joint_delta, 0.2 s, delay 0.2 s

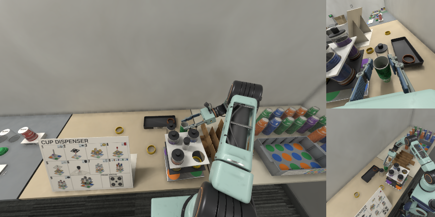R joints 29 69 -3 73 50 90 28, 517 -49 127, -7 90 -43, 100 8 1, 51. Torso joints 413. Base. Camera 2 130 774, 72 -4 -69, -6 -100 0

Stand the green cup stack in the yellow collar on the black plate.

R499466500524498501503496
